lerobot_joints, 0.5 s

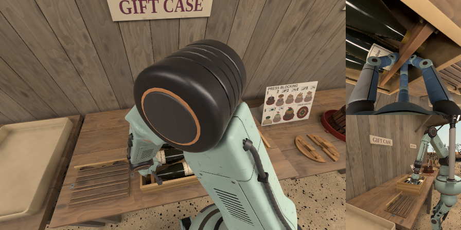R joints -46 28 130 -54 17 8, 304 261 899, 22 -3 -97, 1 100 -3, 6, tips 0 -18 147, 4 5 145, -6 6 145. Torso joints 313. Base. Camera 46 196 1563, 65 -12 -75, -18 -98 0
{"j1.pos": -46.0, "j2.pos": 28.4, "j3.pos": 130.0, "j4.pos": -53.8, "j5.pos": 17.2, "j6.pos": 7.7, "grip.pos": 4, "thumb_x.pos": 0.0, "thumb_y.pos": -17.7, "thumb_z.pos": 146.6, "index_x.pos": 4.2, "index_y.pos": 5.4, "index_z.pos": 145.2, "middle_x.pos": -6.0, "middle_y.pos": 5.6, "middle_z.pos": 144.6, "t1.pos": 313.5, "forward.pos": 0.0, "left.pos": 0.0, "turn_left.pos": 0.0}

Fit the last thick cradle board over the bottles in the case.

{"j1.pos": -46.0, "j2.pos": 27.4, "j3.pos": 130.5, "j4.pos": -52.5, "j5.pos": 17.5, "j6.pos": 6.3, "grip.pos": 23, "thumb_x.pos": 0.0, "thumb_y.pos": -28.7, "thumb_z.pos": 146.0, "index_x.pos": 19.2, "index_y.pos": 12.0, "index_z.pos": 145.8, "middle_x.pos": -19.2, "middle_y.pos": 11.9, "middle_z.pos": 145.6, "t1.pos": 313.5, "forward.pos": 0.0, "left.pos": 0.2, "turn_left.pos": 0.0}
